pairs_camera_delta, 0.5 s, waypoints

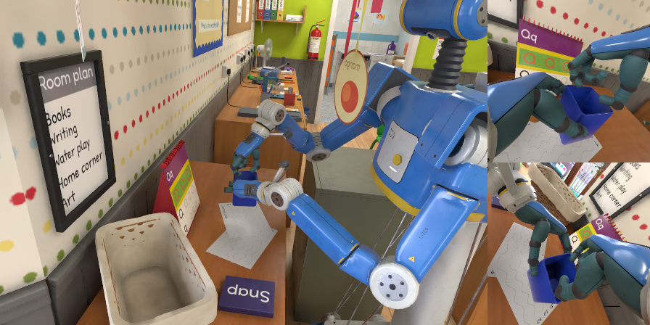R 5 40 1069, -6 91 41, -80 20 -56, 22, tips 16 20 107, 17 72 108, 7 43 71. L 3 82 1060, -3 10 100, 100 5 2, 75, tips 15 0 125, 21 -91 127, 4 -90 126. Base. Camera 642, 6 -91 -41

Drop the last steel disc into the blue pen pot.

R: position x=+14 y=-43 z=+25 rotation rx=-0.7 ry=+9.0 rz=+4.0 grip=+17 thumb thumb_x=-3 thumb_y=-11 thumb_z=+9 index index_x=-2 index_y=+12 index_z=+9 middle middle_x=-1 middle_y=+0 middle_z=+3 | L: position x=+0 y=+1 z=-4 grip=-15 thumb thumb_x=+1 thumb_y=-17 thumb_z=+0 index index_x=-1 index_y=+5 index_z=+0 middle middle_x=+0 middle_y=+13 middle_z=-1 | base forward=+0 left=+0 turn_left=+0.0
